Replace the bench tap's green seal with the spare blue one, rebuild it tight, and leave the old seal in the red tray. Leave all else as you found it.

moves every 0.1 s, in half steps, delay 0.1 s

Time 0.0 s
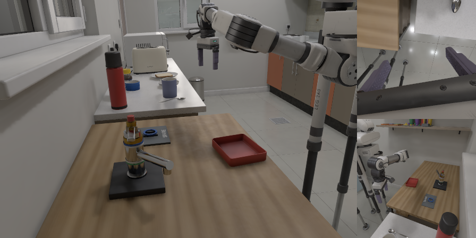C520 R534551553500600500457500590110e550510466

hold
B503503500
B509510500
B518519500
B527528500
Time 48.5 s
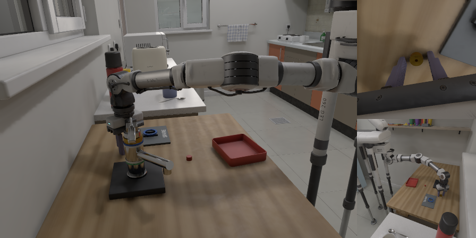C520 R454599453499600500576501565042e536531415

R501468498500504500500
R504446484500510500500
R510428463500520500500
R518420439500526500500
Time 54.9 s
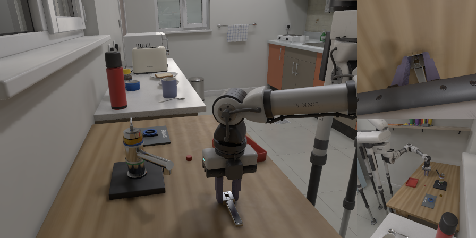C520 R524599381499600505599500513027e608526347

hold
hold
R500498500
R500498500500500500500
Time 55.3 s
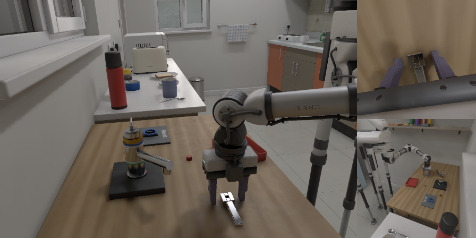C520 R524599381499600507599500513059e608526346

R500496500
R500482500500502500500
R497462501500506500500
R482444509497514501500
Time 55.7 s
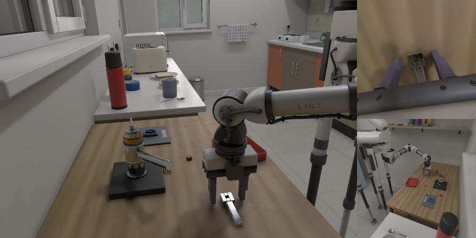C520 R524598381499600507599500512059e608526346

R461434518497524501500
R442432529497532501500
R430432536497534501500
R423432539497534501500
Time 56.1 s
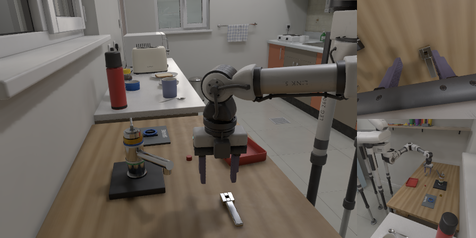C520 R517585385499600506600501497059e602520349

R423434539497534501500
R423434539496534503500
R423436539496534503500
R423434539497534501500
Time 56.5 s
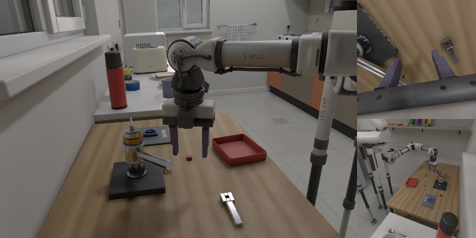C520 R500570394499600503595501470059e581515359

R422434538497534501500
R422434538497534501500
R423438539497534501500
R421448540497534501500
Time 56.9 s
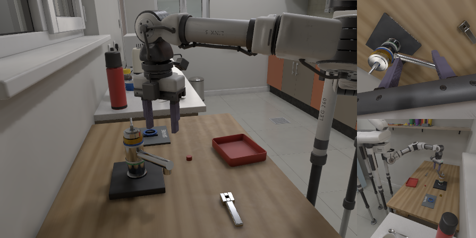C520 R486558401500600502587501450059e569512368

R422464538497534501500
R436486532497526501500
R454502523497518501500
R476506512
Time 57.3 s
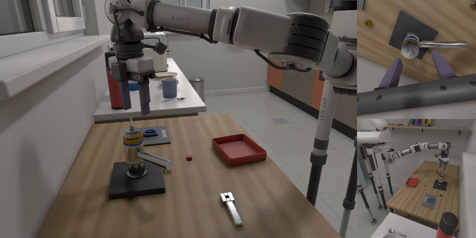C520 R471549409500600501573500432059e555511384

hold
R498500499
hold
hold
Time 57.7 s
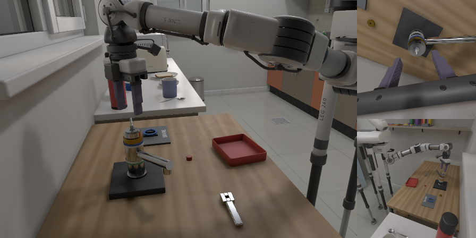C520 R467550411500600500571500429059e552512387

R500522500500502500500
R500544500
R501564498
R500568500
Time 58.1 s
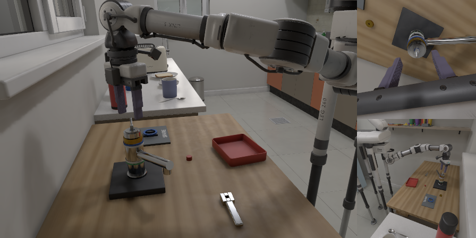C520 R467554410500600500570500429059e552513386

R502556501
R500534500
R500514500
hold
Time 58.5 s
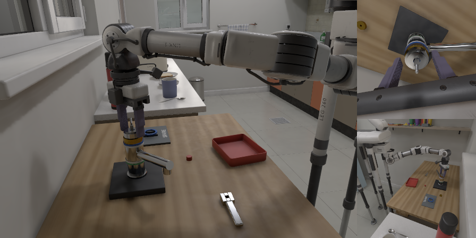C520 R467565410500600500570500429059e553518383

hold
R500500500500500500460
R500500500500500500460
R500500500500500500460
R500500500500500500460
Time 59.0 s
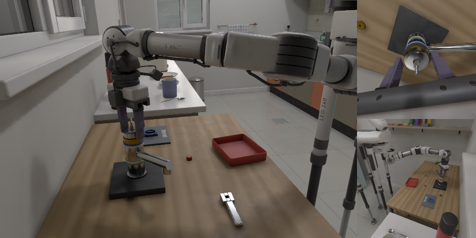C520 R467566410500600500570500429049e553519383

R500500500500500500460
R500500500500500500490
R500498500500500500490
R500488500500500500490
R500476500500502500500
R500460500502504501500
R500438500501508503500
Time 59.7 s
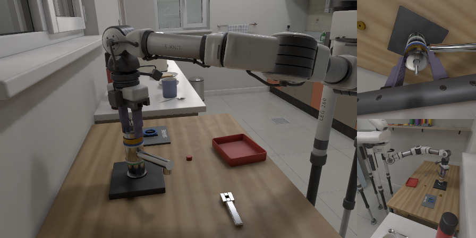C520 R467564410500600500570500428043e553517383

R504428502500514500500
R508414502498520499500
R525400504500524500500
R544398507500526500500
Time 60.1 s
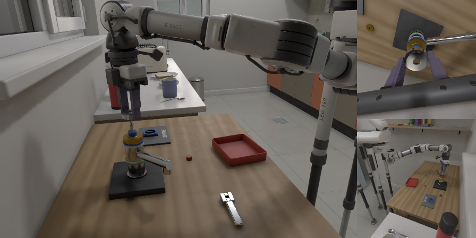C520 R468551410500600500563500422043e553512386

R553410507500528500500
R552434509500526500500
R552484509500526500500
R549532510501526498500e531518453
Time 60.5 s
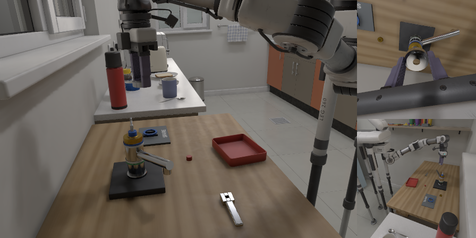C520 R478533412499600500547501412043e559503384

R546574506501528498500
R544596507501528498500
R545606508501526498500
R545608510500526500500
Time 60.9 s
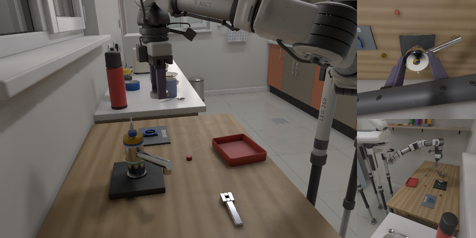C520 R488545414500600500529500404043e566508373

R545608510500526500500
R545606508500526500500
R545604508500528500500
R545606508500526500500
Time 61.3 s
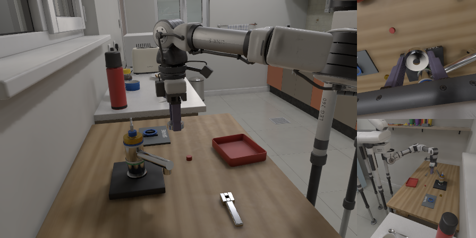C520 R497567415500600500511500401043e571518364

R541606508501524498500
R535604507501520498500e516558477
R522588505500514500500
R510568503
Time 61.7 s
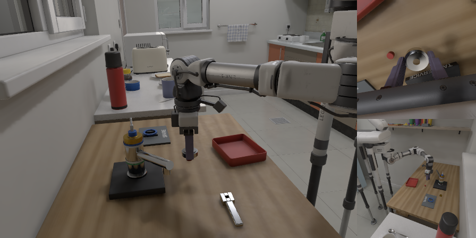C520 R505589417500600500494500400043e575529359

R503542499
R500526500
R500512500
R500504500
